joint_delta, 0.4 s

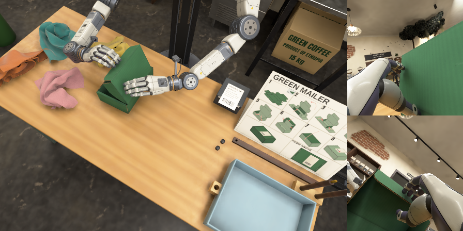R joints 13 25 6 66 135 -86 -99, 531 -258 156, 38 89 -27, 9 26 96, 40, tips 15 21 124, 21 76 125, 5 77 124, -12 72 122, -28 73 110. L joints 49 7 -74 52 1 31 66, 603 -176 113, 11 -85 -52, -44 42 -79, 96, tips 16 10 124, 21 -104 124, 4 -104 125, -13 -104 122, -28 -103 103. Torso joints 754. Base. Camera 1080 -24 884, -43 2 -90, -10 99 7

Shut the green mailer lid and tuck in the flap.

R493535495491469496501495t500501500i499497501m499495501r500501500l500501500 L545494447484444546477499t500499501i500500500m500500500r500500500l500499500 B500500500
